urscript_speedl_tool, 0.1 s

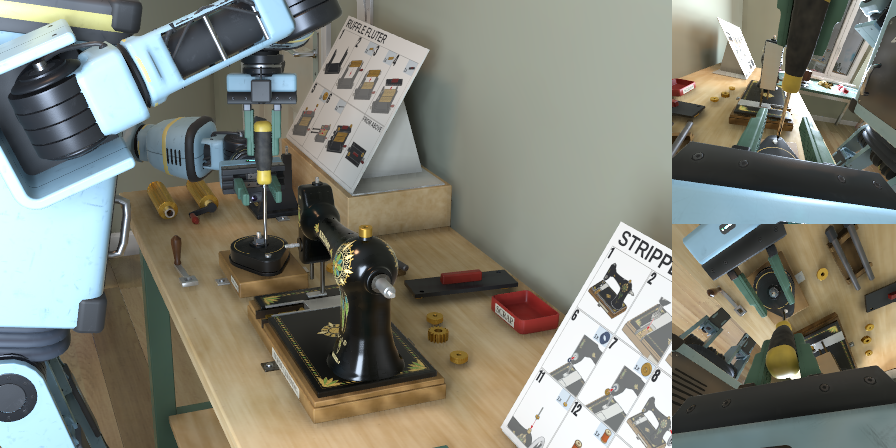R -121 460 1576, 0 99 -16, 100 1 2, 29. L -129 553 1603, 24 7 -97, -97 0 -24, 44. Base. Camera 696, 0 35 94, 100 0 0

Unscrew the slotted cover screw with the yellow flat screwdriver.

speedl(in_tool([0.000, 0.000, 0.000, 0.00, 0.00, 0.00]), a=5) # right
rq_move(254) # right
speedl(in_tool([0.000, 0.000, 0.000, 0.00, 0.00, 0.00]), a=5) # left
rq_move(152) # left
set_base([0.000, 0.000, 0.00])
